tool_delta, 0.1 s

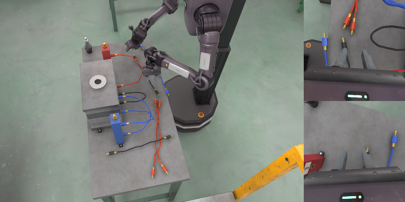R -134 1239 1206, -38 89 26, 76 14 63, 38. L 18 1269 926, 4 89 -45, -98 -6 -21, 38. Base. Camera 1348, 1 85 53, 100 -1 0

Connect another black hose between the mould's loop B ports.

R477525522481500514500 L507479516514499482500 B500500500
